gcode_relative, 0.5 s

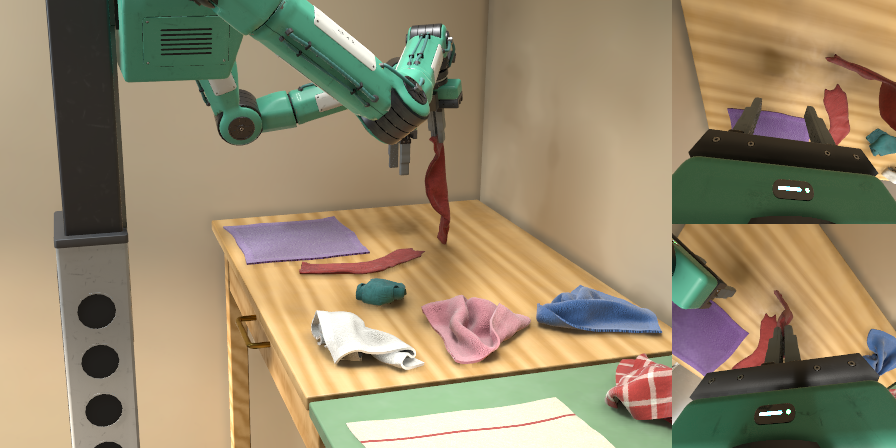R 604 164 404, 20 16 -97, 82 -57 7, 4. L 573 323 303, 0 0 -100, 0 -100 0, 64. Base. Camera -136 -1748 846, 25 92 -30, 97 -26 0

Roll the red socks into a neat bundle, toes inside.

T1 G91 G1 X-49.2 Y-13.7 Z-41.6 A-2.4 B2.6 C1.1 S3.8
